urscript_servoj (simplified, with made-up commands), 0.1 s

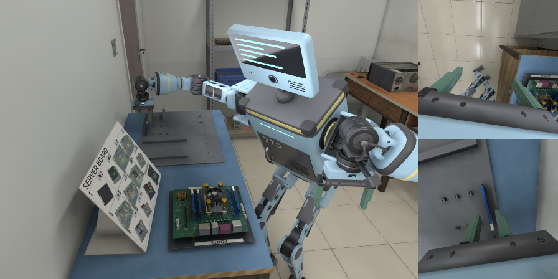R joints 115 93 -77 70 -92 96 -78, 358 -732 77, -1 0 -100, 82 -57 -1, 32. L joints 151 75 -88 118 113 -113 93, 380 379 225, -1 0 -100, 71 -71 -1, 110. Torso joints 336. Base. Camera 1036 612 751, -57 -67 -48, -76 65 -1
right: servoj([2.0030, 1.6215, -1.3360, 1.2263, -1.6056, 1.6827, -1.3625])
right: rq_move(181)
left: servoj([2.6399, 1.3150, -1.5358, 2.0680, 1.9642, -1.9748, 1.6205])
left: rq_move(0)
set_torso([0.336])
set_base([0.000, 0.000, 0.0000])

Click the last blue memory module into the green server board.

right: servoj([1.9872, 1.6231, -1.3480, 1.2246, -1.5993, 1.6530, -1.3649])
set_base([0.000, 0.000, 0.0001])
